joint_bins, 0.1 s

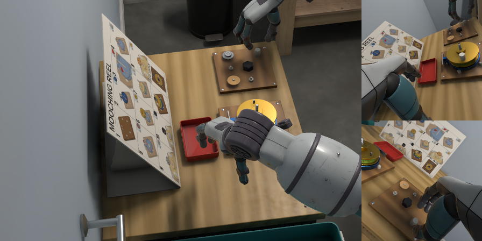R joints 136 32 -90 120 68 -69 60, 660 84 78, 0 0 -100, 84 55 0, 41, tips 22 27 153, 34 89 155, 9 89 154. L joints 3 89 49 100 110 -73 -29, 634 565 121, 0 0 -100, -78 63 0, 119, tips 21 14 152, 30 -129 154, 5 -130 154. Torso joints 273. Camera 399 1415 1311, 24 -60 -76, -95 -30 -6

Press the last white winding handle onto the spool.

128 128 128 128 128 128 128 86 128 128 128 128 128 128 128 127 128 128 128 128 128 128 128 128 255 128 128 128 128 128 128 128 128 128 128
